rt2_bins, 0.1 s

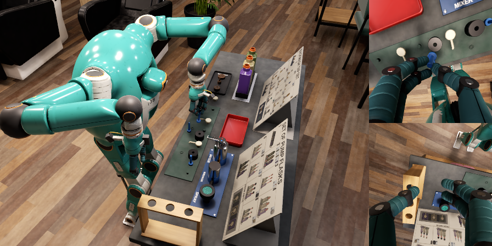R 269 -434 1092, 0 0 -100, -26 97 0, 36, tips 0 -27 145, 12 26 147, -12 26 147. L 340 24 956, 6 2 -100, -38 -93 -4, 0, tips 0 9 145, 12 -11 147, -12 -5 145. Base. Camera 605 -985 1866, -23 69 -69, 95 31 0

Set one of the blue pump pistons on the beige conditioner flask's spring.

0 128 128 128 128 128 128 182 128 128 128 128 128 128 128 128 128 134 146 133 128 128 128 255 128 128 128 128 128 128 128 128 128 128 128 128
